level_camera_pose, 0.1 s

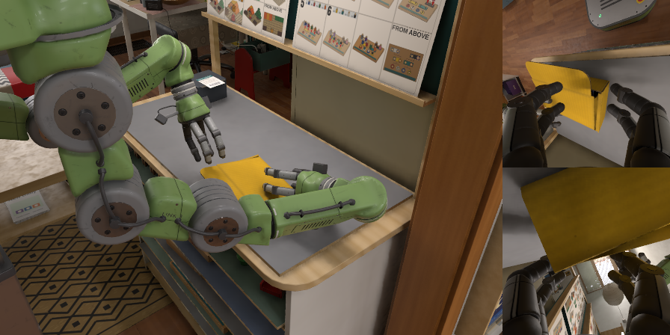R 61 627 869, -59 32 74, -80 -37 -47, 69, tips 18 -43 147, 18 43 147, -18 43 147, -18 -42 147. L -117 593 931, 32 88 -35, -40 46 79, 71, tips 18 44 147, 18 -43 146, -18 -43 147, -18 43 146. Base. Camera 718, -1 56 83, 100 2 0
R515657467441532574420463453069t500500500i500500500m500500500r500500500 L471648483532588465460546579071t500500500i500500500m500500500r500500500 B500500500

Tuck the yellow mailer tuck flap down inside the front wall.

R515657467441533574420463452067i500498500r500499500 L473649470520596478454529584071
